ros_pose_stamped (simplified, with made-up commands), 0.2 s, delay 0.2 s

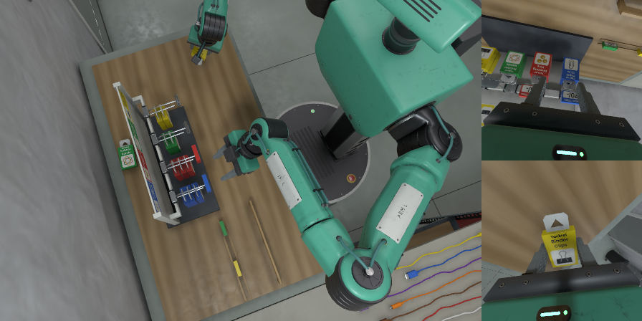R 417 -420 940, 15 -33 -93, 75 -58 32, 51. L 543 39 1099, 61 -6 -79, 10 100 1, 56. Base. Camera 596 251 2051, -11 -21 -97, -90 44 1
right_pose: {position: {x: 0.4169, y: -0.4202, z: 0.9403}, orientation: {x: 0.888, y: 0.422, z: -0.003, w: 0.182}}
right_gripper: {position: 0.0508}
left_pose: {position: {x: 0.5426, y: 0.0386, z: 1.0986}, orientation: {x: 0.047, y: 0.945, z: -0.013, w: 0.325}}
left_gripper: {position: 0.0558}
base: {forward: 0.0000, left: 0.0000, turn_left: 0.000}

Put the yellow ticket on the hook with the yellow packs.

right_pose: {position: {x: 0.4723, y: -0.3589, z: 0.9515}, orientation: {x: 0.889, y: 0.306, z: 0.196, w: 0.277}}
right_gripper: {position: 0.0471}
left_pose: {position: {x: 0.5623, y: 0.1491, z: 1.0411}, orientation: {x: 0.047, y: 0.947, z: -0.012, w: 0.318}}
base: {forward: 0.0001, left: 0.0002, turn_left: 0.000}
